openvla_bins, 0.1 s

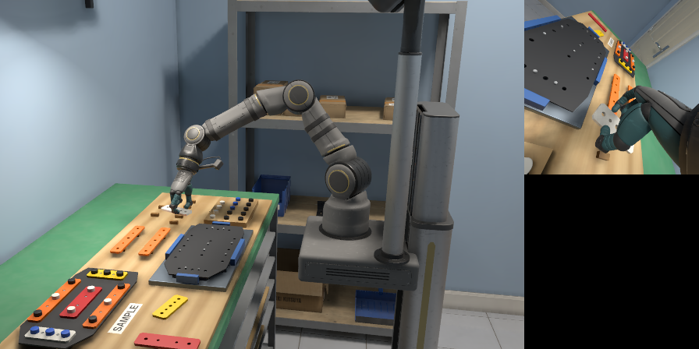R -225 105 1486, -1 95 30, -46 26 -85, 18, tips 14 18 91, 14 59 92, 5 38 53. Base. Camera 608, 1 -96 -30

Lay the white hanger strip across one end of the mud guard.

133 134 110 129 123 128 9 128 128 128 128 128 128 128 128 128 128 128 128
